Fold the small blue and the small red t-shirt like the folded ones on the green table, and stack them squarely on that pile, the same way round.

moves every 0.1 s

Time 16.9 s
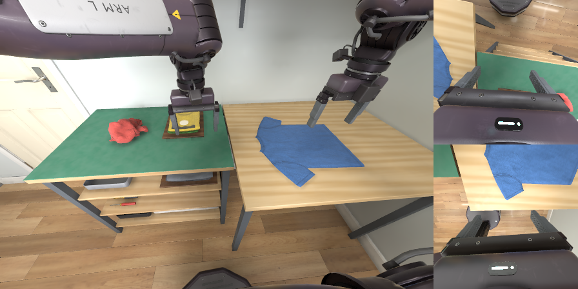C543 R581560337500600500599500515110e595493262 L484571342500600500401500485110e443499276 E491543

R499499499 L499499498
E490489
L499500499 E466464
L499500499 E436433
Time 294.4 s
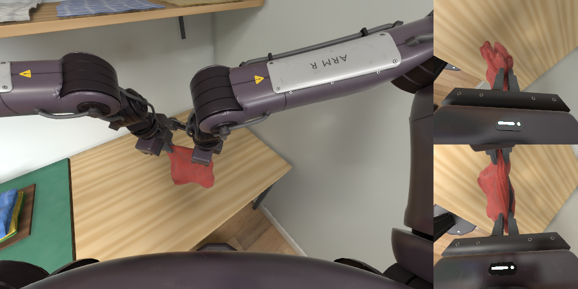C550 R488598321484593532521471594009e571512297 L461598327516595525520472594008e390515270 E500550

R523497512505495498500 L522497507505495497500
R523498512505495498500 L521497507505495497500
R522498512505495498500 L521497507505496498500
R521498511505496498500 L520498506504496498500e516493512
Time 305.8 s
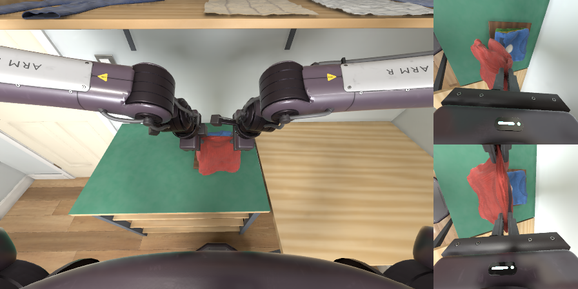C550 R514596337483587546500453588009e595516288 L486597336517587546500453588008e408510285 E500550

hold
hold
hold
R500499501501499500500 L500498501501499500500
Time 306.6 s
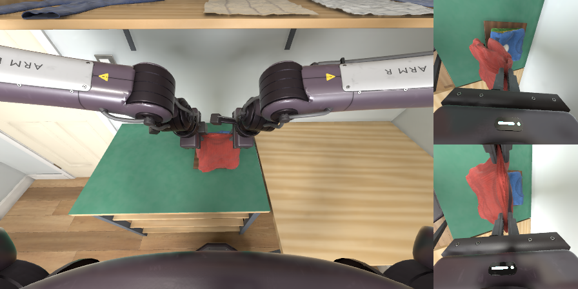C550 R514595340482585550499449586009e595516289 L486595339517585551499449586008e408510285 E500550

R498496509505499500500 L498496509505499500500
R498495511506499500500 L498495510506499500500
R499495513506500500500 L499495512506500500500
R499495514507500500500 L499495514507500500500
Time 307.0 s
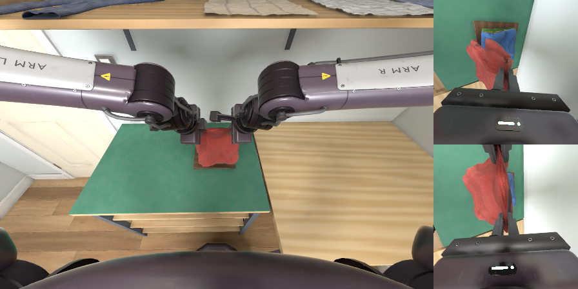C550 R513594345481581556499443582009e595517289 L485594344516581557498443582008e408510285 E500550

R498495515508499500500 L498495516508499500500
R498495517508499500500 L498495517508499500500e503500502
R499496519508500500500e496501503 L498495518508500500500
R499496520509500500500 L498496519509500500500
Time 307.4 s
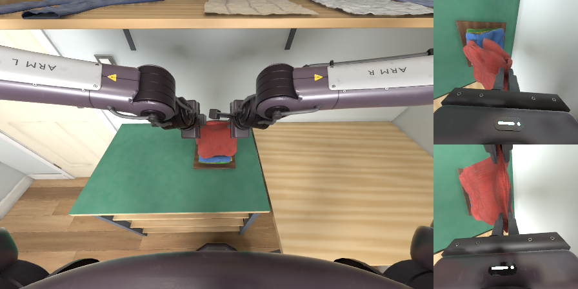C550 R512592353481574565498434575009e594517290 L484592352516574566498434575008e409510286 E500550

R498497521509500500500 L498497520510499500500
R498498521509500500500 L498498521510499500500
R499499522510500500500 L499499523510500500500
R500499523510500501500 L500499523510500500500e504506507
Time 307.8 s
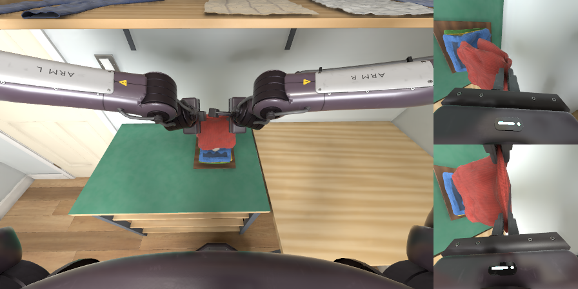C550 R512592363481564575498424565009e593520292 L484592362515564576498424565008e409513288 E500550

R500499524510500501500 L499499524510500500500e505506507
R500499524510500500500 L500499524510500500500
R499500524510500500500e494506506 L499499524509500500500e500515509
R499500524510500500500e494505506 L499499524509500500500e497519510
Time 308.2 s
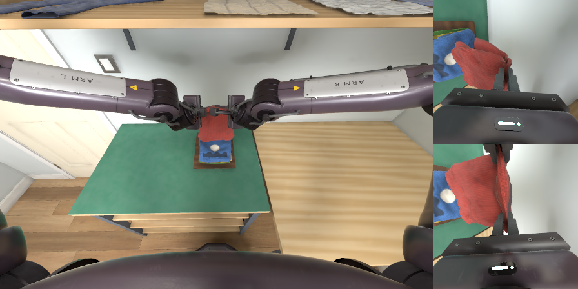C550 R511592376481551584498414551009e591523294 L483592375515551585498414552008e410517291 E500550

R499499524509500500500e495507506 L499500524510500500500e499517509
R499499523509500500500e494507506 L499499523510500500500e500516508
R500500522509500501500e493507507 L500499522509500500500e500518508
R500500521508500501500 L500500521508500500500e502515508
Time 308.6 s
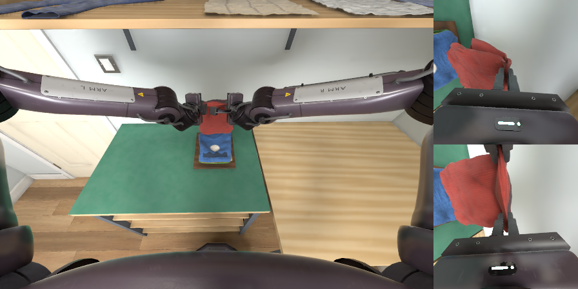C550 R511592386480539590499408540009e589526297 L483592386514539591499408540008e410524295 E500550

R500500521508499500500e494512508 L500501521508500500500e505514508
R500501520508499500500e496517508 L500501519508501500500e503516507
R500502518507500500500e494515508 L500502518507501500500e501518506
R500502516506500500500e494515507 L499501516506500500500e502517507
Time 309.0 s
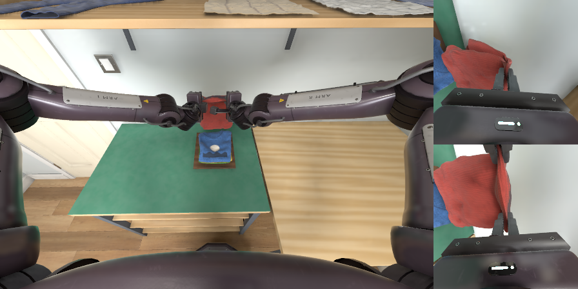C550 R511593395480531593499405531009e587531299 L483593394515531594499405531008e410531297 E500550

R499501514505500500500e496516506 L499501514505500500500e505512506
R500501512505500501500e496515506 L500501512505500500500e508510506
R500500510504500501500e495513505 L501500510505500500500e506510505
R500501507503500500500e496511504 L501500507e504510504
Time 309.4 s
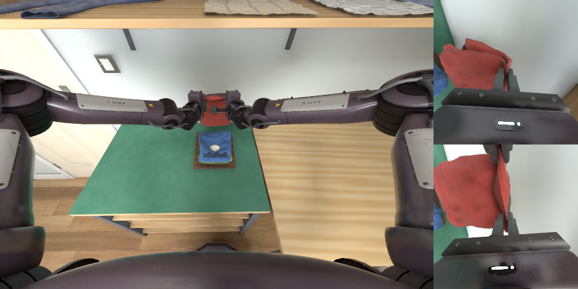C550 R511594401480524595499403524009e586536301 L483594400514524596500403524008e412535299 E500550

R500500505503500500500e497510503 L500500505502500500500e502509503
R500499502 L499499502
L499500499501500500500
hold
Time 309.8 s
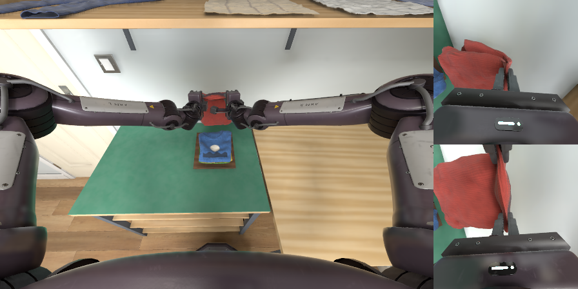C550 R511594403480522595499403522009e586538302 L483595402514522596499403523008e412537300 E500550

hold
hold
hold
hold
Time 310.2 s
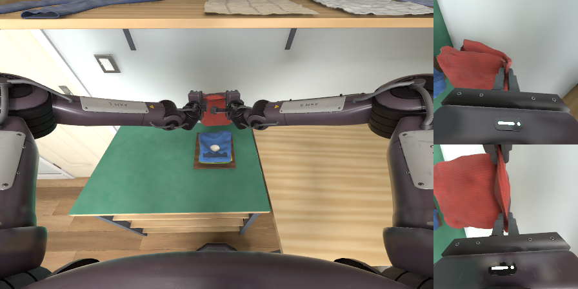C550 R511594403480522595499403522009e586538302 L483595402514522596499403523008e412537300 E500550

hold
hold
hold
hold
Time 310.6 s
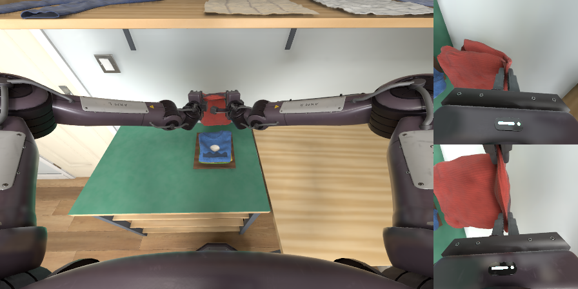C550 R511594403480522595499403522009e586538302 L483595402514522596499403523008e412537300 E500550

hold
hold
hold
hold
hold
